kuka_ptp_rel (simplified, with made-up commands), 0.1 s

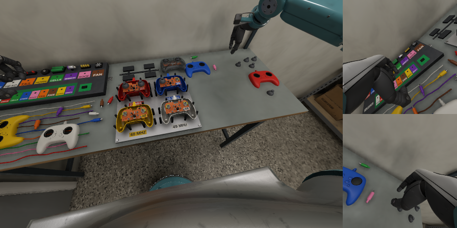R joints 109 57 -88 86 65 -69 48, 660 -385 103, -1 0 -100, 97 -26 -1, 13, tips 15 27 124, 15 67 126, 7 43 74. L joints 114 82 -85 116 76 -71 36, 528 390 142, 0 0 -100, -100 0 0, 28, tips 16 -17 107, 16 -77 108, 6 -43 74. Torso joints 167. Base. Camera 197 -13 402, 50 -10 -86, -19 -98 0

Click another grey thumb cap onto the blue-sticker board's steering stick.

R: PTP_REL {A1 -0.57, A2 0.41, A3 0.69, A4 -3.68, A5 0.62, A6 1.39, A7 -3.27}
R: GRIP(13.0)
L: GRIP(28.3)
